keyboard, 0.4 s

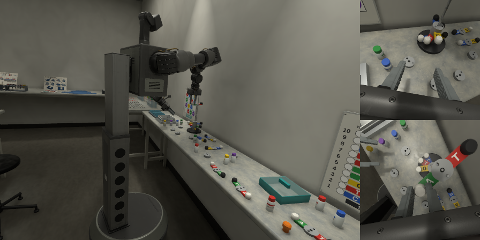R 124 201 1494, -4 98 21, 98 0 18, 24. L -31 328 1588, 77 64 -4, -6 0 -100, 58. Base. Camera 467, 2 24 97, 100 -9 0

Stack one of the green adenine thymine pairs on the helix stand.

R> f8 w1 x10
